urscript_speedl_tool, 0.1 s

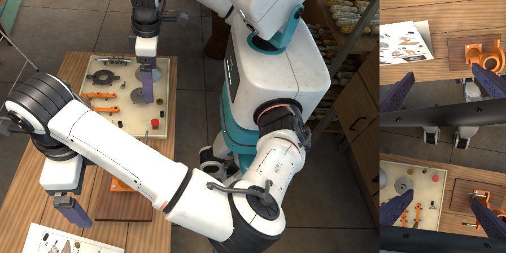R -78 554 571, 0 100 0, 2 0 -100, 128. L -169 524 224, 0 100 0, -6 0 100, 128. Base. Camera 835, 5 80 60, 100 -6 0

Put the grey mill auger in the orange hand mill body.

speedl(in_tool([-0.029, -0.103, 0.049, 0.23, -0.16, 0.00]), a=5) # right
rq_move(18) # right
speedl(in_tool([0.000, 0.000, 0.000, 0.00, 0.00, 0.00]), a=5) # left
rq_move(0) # left
set_base([0.000, 0.000, 0.00])
